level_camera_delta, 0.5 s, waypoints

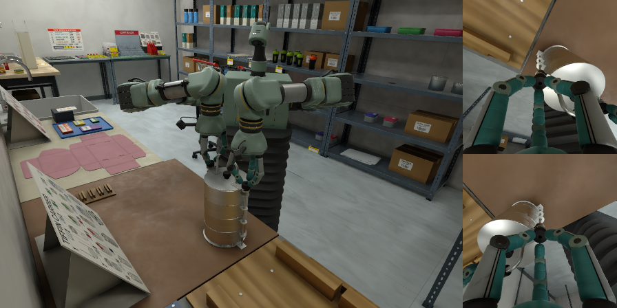R -53 397 790, 0 100 0, 36 0 93, 19, tips 0 -17 147, 16 9 147, -16 8 147. L 58 396 662, 0 100 0, -99 0 -15, 19, tips 0 17 146, 15 -8 147, -14 -10 147. Base. Camera 1499, 2 43 90, 100 -4 0

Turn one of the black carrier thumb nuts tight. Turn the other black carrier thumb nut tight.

R500507500500443500499t500500500i500500500m500500500 L500508500500443500501t500500500i500500500m499502499 B500500500
